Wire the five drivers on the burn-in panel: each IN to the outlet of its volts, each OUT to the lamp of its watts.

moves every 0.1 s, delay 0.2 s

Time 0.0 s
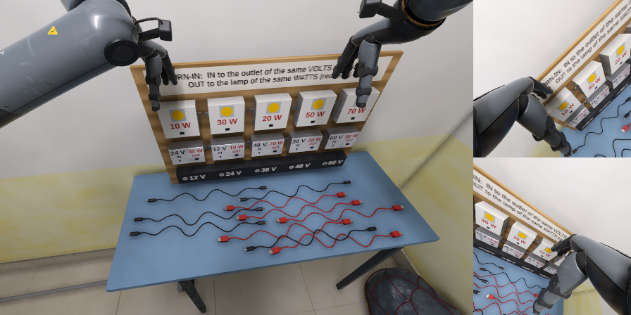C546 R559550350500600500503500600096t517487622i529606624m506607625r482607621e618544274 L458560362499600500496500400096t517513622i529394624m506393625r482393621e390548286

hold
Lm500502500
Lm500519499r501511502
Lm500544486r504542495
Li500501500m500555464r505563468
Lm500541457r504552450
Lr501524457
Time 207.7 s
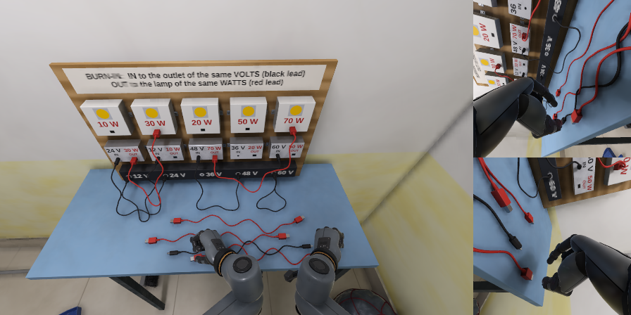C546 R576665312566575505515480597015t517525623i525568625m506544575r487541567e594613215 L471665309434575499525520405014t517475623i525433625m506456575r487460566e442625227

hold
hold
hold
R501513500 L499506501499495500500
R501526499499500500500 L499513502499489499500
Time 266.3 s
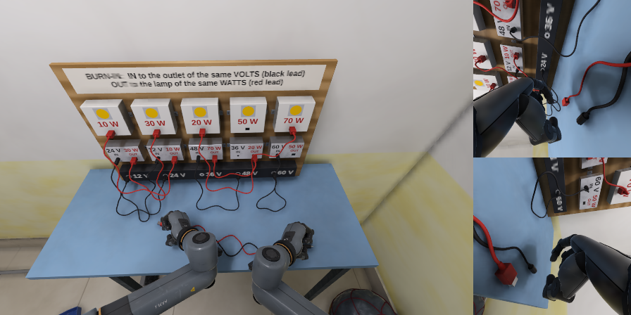C546 R558666318571571501517481597015t517525608i526568609m506544575r487540566e584620231 L446666324429571500519519404014t517475608i526432609m506456574r487460566e417619244

hold
hold
hold
hold
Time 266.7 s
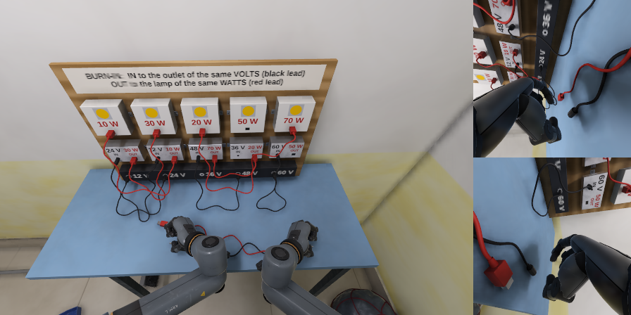C546 R560668319571571504514481597015t517525608i526568609m506544575r487540566e585620230 L448668321429571496524519405014t517475608i526432609m506456574r487460566e420620244

R501513499501502500500 L501513500500501500500
R501525499501504500500 L501525499500502500500e501500503
R500525500 L500525499
R499518500 L499518501500501500500
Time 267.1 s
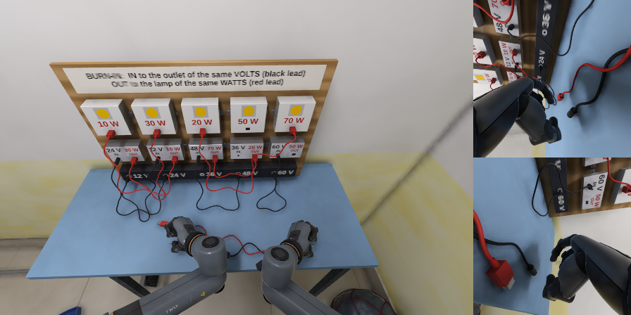C546 R560672318571571503516480597015t517525608i526568609m506544575r487540566e583620231 L448672321429571497523519405014t517475608i526432609m506456574r487460566e420620244

R500513500500500500500 L500513500
R500509499 L500509499
R500505499
hold
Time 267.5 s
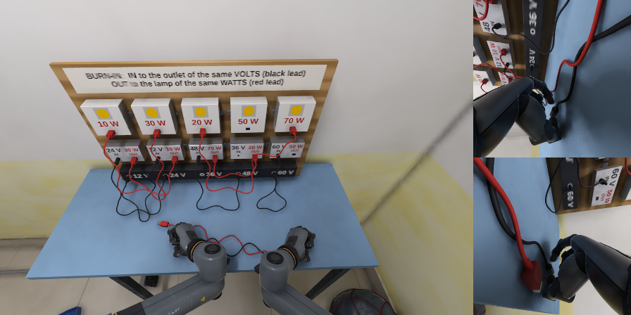C546 R560679319571570502517480596015t517525608i526568609m506544575r487540566e581621232 L448679321429570498522519404014t516475608i526432609m506456574r487460566e422621245

L499502500t502501500
Rt502498501 Lt502502501
Lt503502501
R501501501t503498501
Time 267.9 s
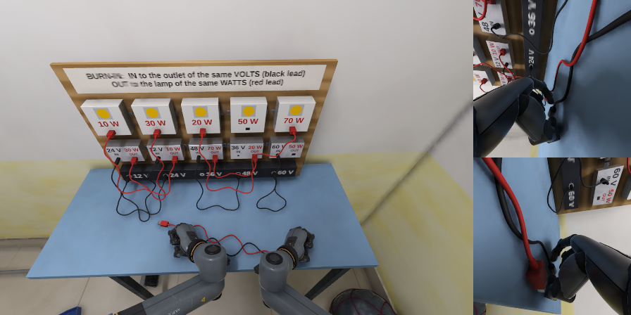C546 R560679319571571502517480596013t516526607i526568609m506544575r487540566e581621232 L448679321429571498522519404013t516474607i526432609m506456574r487460566e422621245

R502500501
R502502501t503498502 Lt504502501
R502504501
hold
L500503500t504503502
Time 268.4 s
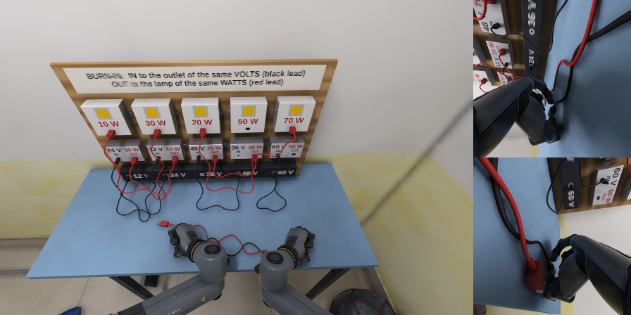C546 R560679319571571502517480596015t517525607i526568609m506544575r487540566e581621233 L448679321429571498522519404014t516474607i526432609m506456574r487460566e422621245

hold
Rt503498502
Rt502502501i500497500 Lt502500501i500503500
Rt501505500i499495500 Lt501497501i499505500
Lt501496501
Ri499495500 Li499505500
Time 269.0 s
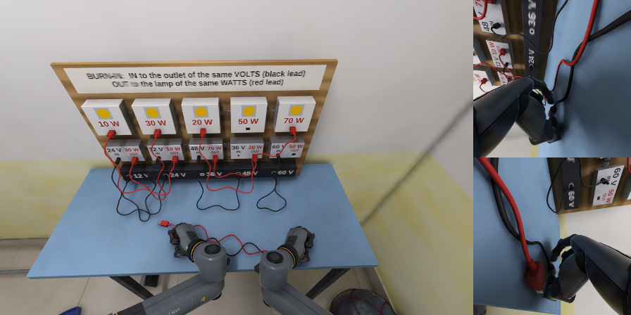C546 R560679319571571502517480596013t516525607i526566609m506544575r487540566e582621233 L449679322429571498522519404013t516474607i526434609m506456574r487460566e422621246

Ri499495500 Lt501497500i499505500
hold
Rt501502500i500495500 Lt501497500i500505500
Rt501503500
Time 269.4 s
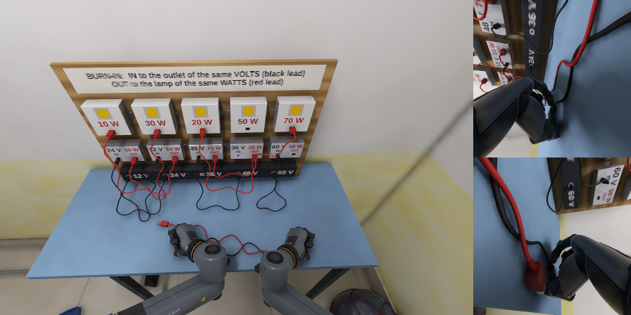C546 R561679319571571502517480596006t517530607i525561609m506544575r487540566e581621232 L449679321429571498522519404007t516470608i525438609m506456574r487460566e422621245

Ri500495500 Lt501498500i500505500
Rt500503500i499495500 Lt500497500i499505500
Rt500500499i500499500 Lt500501500i500503500
Rt501503498i500497498m500500498r500500498 Lt501499499i500502499
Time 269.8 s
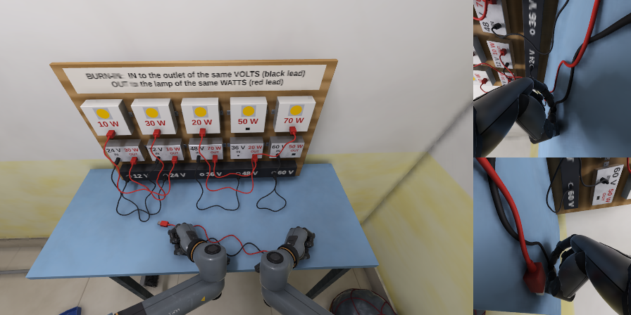C546 R561679320571571502517479596003t517532608i525559609m506544575r487540566e581621232 L448679322429571498522520405003t517468608i525441609m506456574r487460566e422621245

Rt501506497i499494497m500500497r500500497 Lt501496497i500504497m500500497r500500497
Lt501493496i499507496
Rt501506498i499493497m500500497r500500497 Lt501494497m500500497r500500497
R501502498m500500497r500500497 L500501499t501494498m500500497r500500497
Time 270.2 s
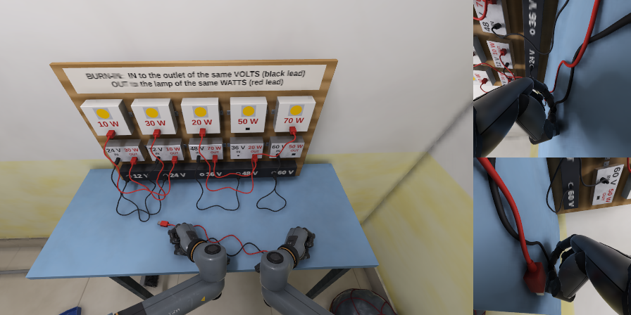C546 R561679319571571502517479596002t517533606i525558608m506544572r487540564e581621232 L448679322429571498522520404002t517467607i525442608m506456573r487460565e422621245

R501500498m500500497 L500499499m500500497r500500497
R501494499m500500497r500500497 L500494499m500500497r500500497
R501488499t501506498i499492496m500500497 L499487499t501495499i500506498m500500497r500500497
R500480500t501504499i500494497m500500497r500501497 L499479499t501498500i500504499m500500497
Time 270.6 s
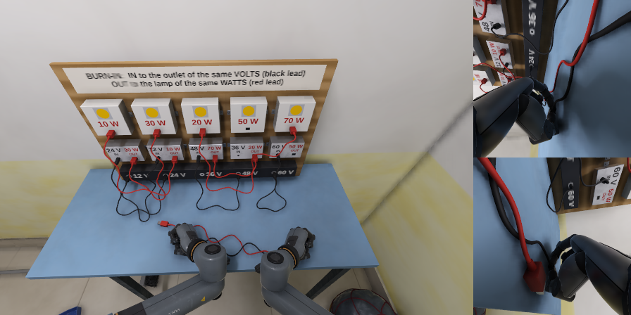C546 R561679319571571502517480596001t517533606i525558608m506544569r487540561e582621232 L449679321429571498522519404001t517467606i525442608m506456569r487460561e421621245

R500476500t501501500i500496499m500500497 L500476500i500503499m500500497r500499498
R500483500r500501499 L500483500
R500494500r500501500 Lt500498499r500498500
Rt501503499i500497498m500500501
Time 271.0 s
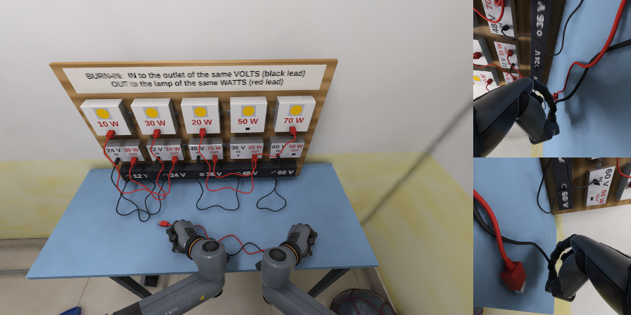C546 R561671319571571502517480596002t517533607i525558609m506544565r487541558e584620230 L448670321429571498522519404002t517467607i525442609m506456565r487459558e419620244

R500500500 Lm500500501
R500501502 L500501499t501496499i500504498
R499504512e498501512 L500503493
R499506524e494502521 L501504485
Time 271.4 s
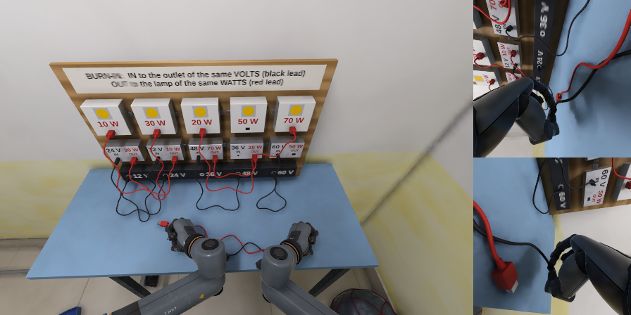C546 R561670319571571502517480596002t517532607i525557609m506544565r487542558e583620230 L448670321429571498522519404002t517468607i525442609m506456565r487458558e419620244

R497505533e489502526 L501502480
R494500537e487502529 L501497477
R493487534t501504499i500496498m500500499 L502487479
R493472527t501505498i500495497r500500499 L503475484e501501480
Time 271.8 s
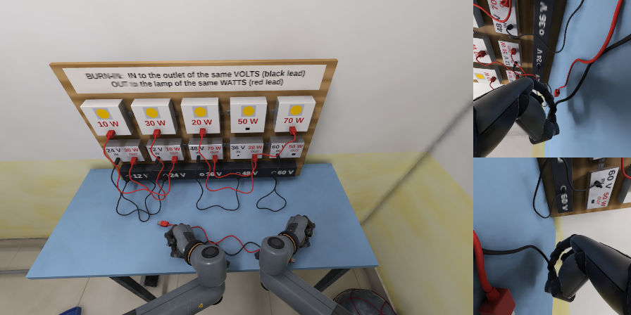C546 R560672330571570502517480596002t517532607i525557609m506544566r487542558e579621241 L449671314429571498522519404002t517467607i525442609m506456566r487458558e417620239

R494460516t501504499i500496498m500501498r500501499 L503464491e510503474
R496453505t500503499i500497498m500500499 L503457497i500505498m500500499r500500499e517505473
R499451494m500500501 L502453504t501495498i500506497e523506477
R500455487t501504499i500496498m500500501 L500455508t501494498i500507496m500499498e526506483
